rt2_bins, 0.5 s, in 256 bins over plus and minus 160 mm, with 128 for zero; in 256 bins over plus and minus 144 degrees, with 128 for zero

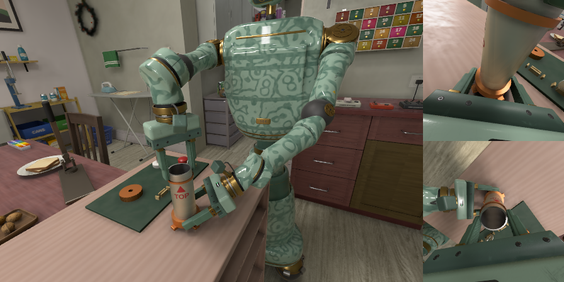R 629 -120 153, -1 0 -100, 83 -55 -1, 56. L 628 -118 24, 51 -75 -42, -82 -57 1, 71. Base. Camera 960 111 379, -85 -37 -38, -38 92 -6

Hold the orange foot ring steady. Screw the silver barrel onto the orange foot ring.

0 128 128 127 128 128 91 149 128 128 128 128 128 128 114 128 128 128
